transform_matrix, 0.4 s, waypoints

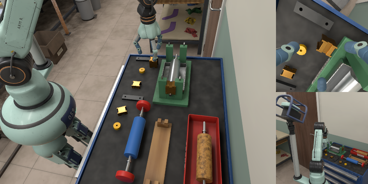R 493 193 1048, 0 -1 -100, 98 -19 0, 84, tips 0 -50 147, 44 25 147, -43 25 146. Base. Camera 542 -523 1572, -13 67 -74, 99 6 -12
matrix: 0.190 0.982 0.001 0.493 0.982 -0.190 -0.008 0.193 -0.008 0.003 -1.000 1.048; gripper: 0.084; thumb: 0.000 -0.050 0.147; index: 0.044 0.025 0.147; middle: -0.043 0.025 0.146
base: 0.000 0.000 0.000

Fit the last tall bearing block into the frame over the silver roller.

matrix: 0.181 0.983 0.000 0.491 0.983 -0.181 0.003 0.201 0.003 -0.001 -1.000 1.001; gripper: 0.085; index: 0.044 0.025 0.146; middle: -0.044 0.025 0.146
